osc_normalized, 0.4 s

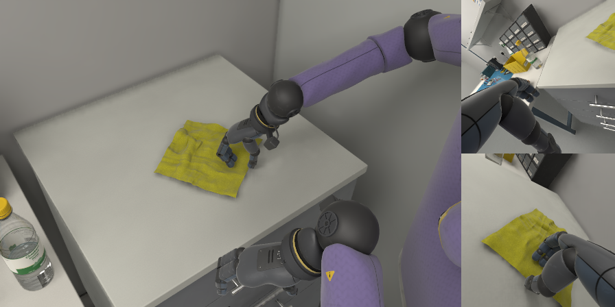R 461 -439 17, -9 2 -100, 97 -23 -10, 28, tips 17 18 106, 26 61 106, 7 61 106. L 407 -76 124, 0 -1 -100, -100 0 0, 83, tips 17 11 104, 26 -92 107, 7 -92 107. Camera 414 266 725, 7 -71 -70, -99 -11 1

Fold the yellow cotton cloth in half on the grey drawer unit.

[-0.089, 0.020, -0.005, 0.000, 0.000, 0.000, 0.28, 0.000, 0.000, 0.000, 0.000, 0.006, 0.004, 0.000, 0.006, 0.004, 0.000, 0.000, 0.000, 0.000, 0.000, 0.000, -1.00, 0.000, 0.000, 0.000, 0.000, 0.000, 0.000, 0.000, 0.000, 0.000]
